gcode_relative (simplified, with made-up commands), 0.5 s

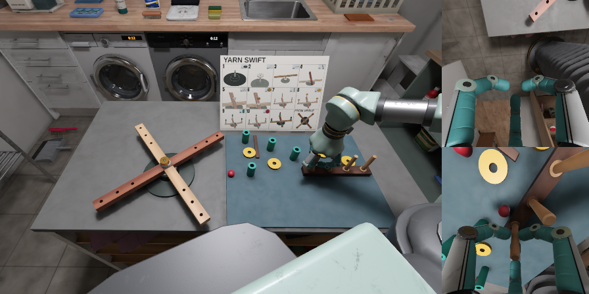R 341 -475 59, -1 0 -100, -93 38 1, 14, tips 0 -17 130, 12 7 130, -13 7 129. L 382 318 295, 0 0 -100, 3 -100 0, 22, tips 0 19 133, 17 -10 133, -16 -10 133. Base. Head -24 50. Camera 95 -32 628, 59 -26 -77, -40 -92 0

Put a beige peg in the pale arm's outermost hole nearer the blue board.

T1 G91 G1 X0.4 Y0.0 Z-6.9 A0.0 B0.0 C0.0 S21.4
T1 M100 (thumb) 0.0 -2.4 2.1
T1 M100 (index) 5.1 3.3 3.4
T1 M100 (middle) -4.3 2.5 4.6
T2 G91 G1 X0.0 Y0.0 Z0.0 A0.0 B0.0 C0.0 S22.4
